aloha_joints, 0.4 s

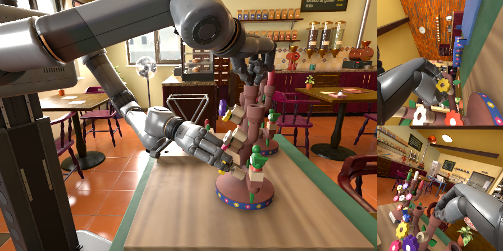R joints 72 15 -30 49 89 -51 -25, 748 96 318, 4 55 -83, 57 67 47, 0, tips 16 41 123, 24 52 125, 6 54 124, -13 41 61. L joints 26 13 -38 73 -51 -19 29, 710 13 134, 84 20 -50, -44 79 -43, 29, tips 16 -22 123, 26 -70 125, 6 -64 123, -14 -43 56. Torso joints 712. Base. Camera 825 -409 369, -41 86 -31, 91 42 -2
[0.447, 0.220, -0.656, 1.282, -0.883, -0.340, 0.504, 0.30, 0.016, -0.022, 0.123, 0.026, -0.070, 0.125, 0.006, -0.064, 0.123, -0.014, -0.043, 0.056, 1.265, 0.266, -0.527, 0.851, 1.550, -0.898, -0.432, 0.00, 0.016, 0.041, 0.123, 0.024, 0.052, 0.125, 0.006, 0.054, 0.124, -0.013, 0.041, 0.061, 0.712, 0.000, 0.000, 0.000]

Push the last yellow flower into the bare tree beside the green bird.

[0.448, 0.219, -0.653, 1.276, -0.885, -0.337, 0.507, 0.15, 0.020, -0.055, 0.112, 0.024, -0.051, 0.119, 0.006, -0.053, 0.119, -0.013, -0.042, 0.056, 1.289, 0.232, -0.523, 0.748, 1.570, -0.913, -0.485, 0.00, 0.017, 0.043, 0.123, 0.024, 0.050, 0.124, 0.006, 0.049, 0.123, -0.014, 0.041, 0.061, 0.710, 0.000, 0.000, 0.000]
